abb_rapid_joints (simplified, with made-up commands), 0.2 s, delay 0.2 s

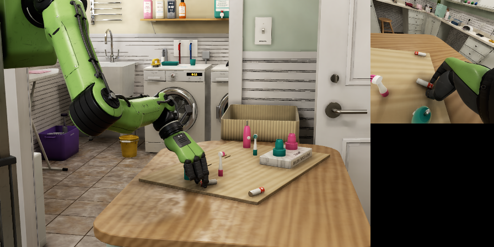R joints -27 43 121 -100 134, 284 -442 884, 27 -10 -96, -35 -94 0, 11, tips 16 28 124, 15 65 125, 6 43 74, -10 40 67. Torso joints 797. Base. Camera -711 -1299 1292, 72 66 -19, 67 -74 -1
MoveAbsJ [-26.6,43.2,120.6,-100.4,134.1], v10, fine, tool0;
g_MoveTo 10.9;
Set_thumb [15.5,28.3,124.3];
Set_index [15.3,65.3,125.1];
Set_middle [6.0,43.2,74.5];
Set_ring [-10.0,40.2,66.6];
Set_torso [796.5];
Set_base [0.0,0.0,0.0];

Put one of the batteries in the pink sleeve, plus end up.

MoveAbsJ [-26.7,43.2,120.0,-99.9,134.2], v20, fine, tool0;
g_MoveTo 3.1;
Set_thumb [14.7,33.2,124.3];
Set_index [15.5,59.5,125.1];
Set_middle [5.8,43.3,74.9];
Set_ring [-10.0,40.2,66.9];
